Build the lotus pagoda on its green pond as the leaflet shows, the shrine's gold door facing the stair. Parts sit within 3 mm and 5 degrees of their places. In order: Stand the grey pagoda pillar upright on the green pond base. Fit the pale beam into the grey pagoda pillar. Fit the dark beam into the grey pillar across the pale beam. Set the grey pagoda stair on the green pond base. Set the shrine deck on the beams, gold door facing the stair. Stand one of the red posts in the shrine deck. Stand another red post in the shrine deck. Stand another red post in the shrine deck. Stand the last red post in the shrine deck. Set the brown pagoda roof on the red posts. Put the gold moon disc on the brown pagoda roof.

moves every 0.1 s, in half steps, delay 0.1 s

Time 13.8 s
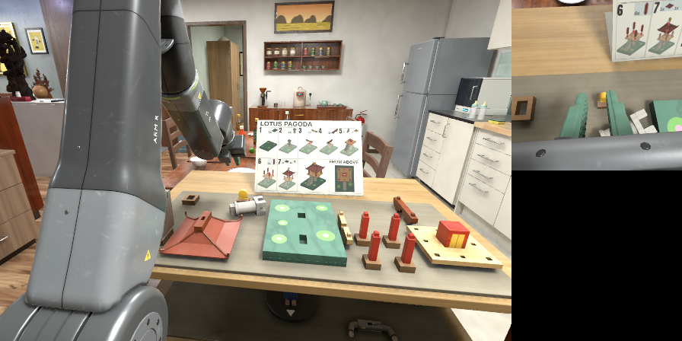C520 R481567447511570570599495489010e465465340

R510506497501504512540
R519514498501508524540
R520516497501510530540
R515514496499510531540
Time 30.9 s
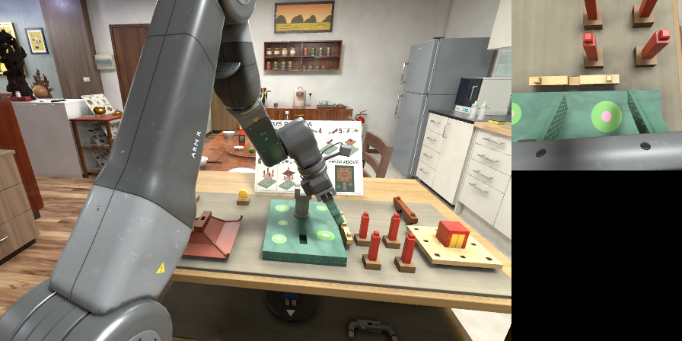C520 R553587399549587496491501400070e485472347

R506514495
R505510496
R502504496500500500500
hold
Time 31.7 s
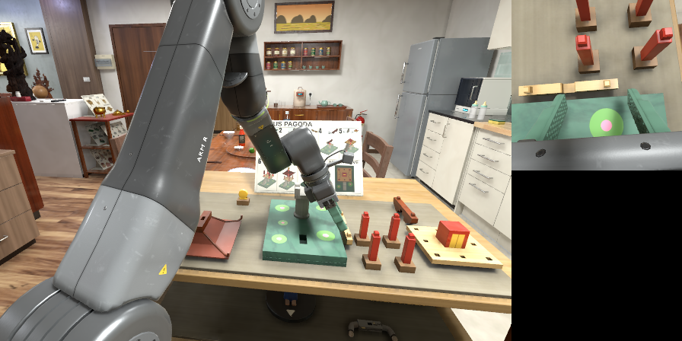C520 R556592398549587493487499401070e487476351

R519536495
R516530498502500499500
R510522497
R506512498
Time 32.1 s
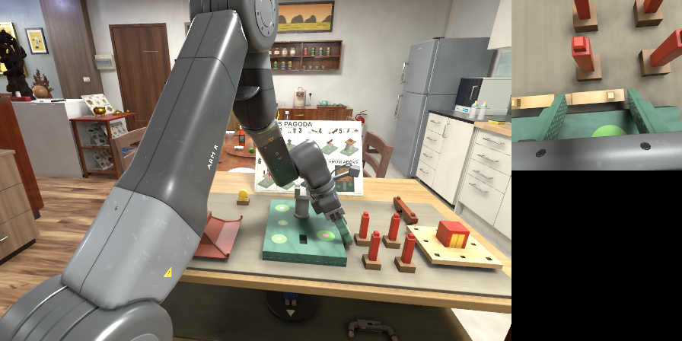C520 R560599398549587493487500401070e492480355

R505506496
hold
hold
hold
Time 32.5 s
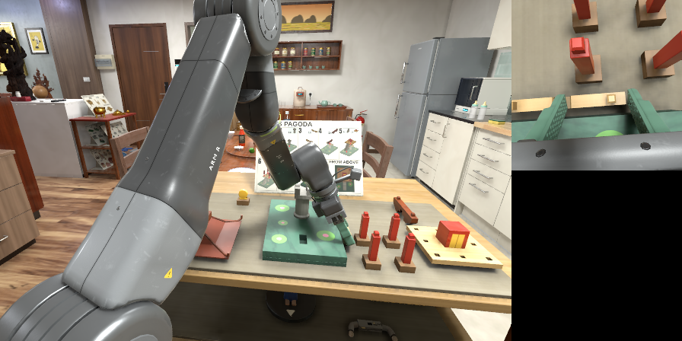C520 R561601398549587494487500401070e494481355

R499500498500500500460
R499500498500500500460
R500500497499502498460
hold
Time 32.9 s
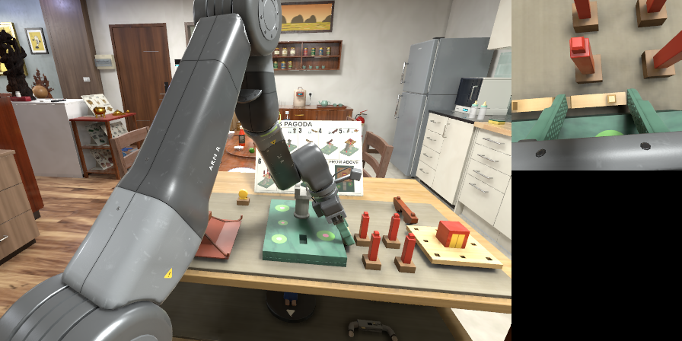C520 R561601398549587494488500401069e494481355

R500500497500500500490
R500500497498500501490
R499500498498500501490
hold
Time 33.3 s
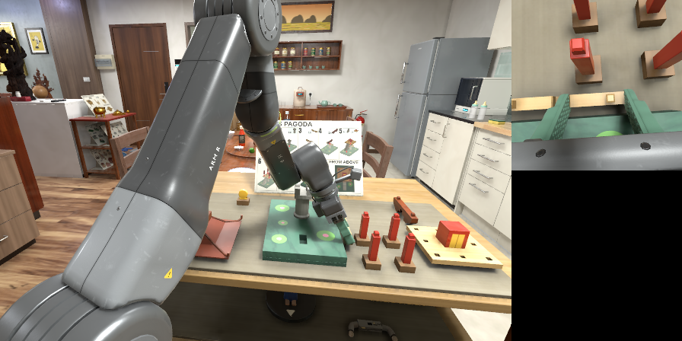C520 R561601398549587494487500401062e494482356

hold
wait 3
R498482497
R499462498
R499440498502500499500
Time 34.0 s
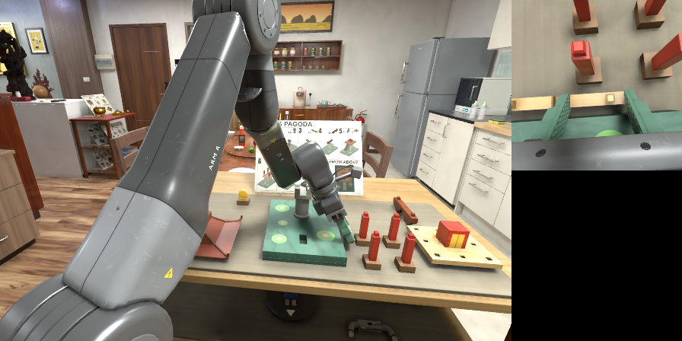C520 R561599398549587493487500401062e493481355

R499428498503496495500
R498432501505486491500
R499446506507476487500
R500456510510470484500
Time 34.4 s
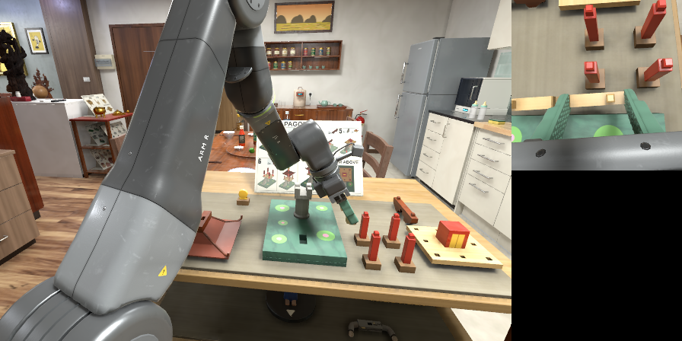C520 R561586398552585498492502400062e489474347

R499460511510468484500
R494462512510468487500
R491466515510468490500
R491468515508466491500
